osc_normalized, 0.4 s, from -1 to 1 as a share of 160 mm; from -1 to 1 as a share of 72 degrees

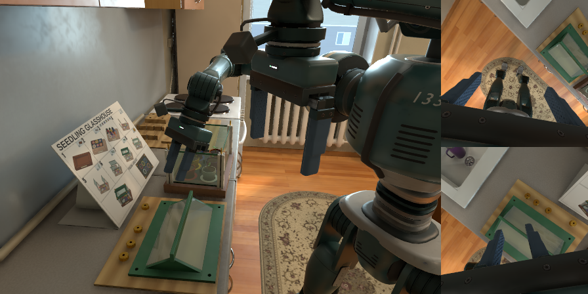R 482 -242 246, 41 13 -90, 31 -95 1, 38. L 414 54 430, 0 0 -100, 0 -100 0, 110. Base. Camera 645 347 596, -39 -82 -42, -91 42 2

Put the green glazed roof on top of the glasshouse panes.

[-0.134, -0.179, -0.216, 0.033, -0.036, 0.437, 0.28, 0.000, 0.000, 0.000, 0.000, 0.000, 0.000, -1.00, 0.000, 0.000, 0.000]
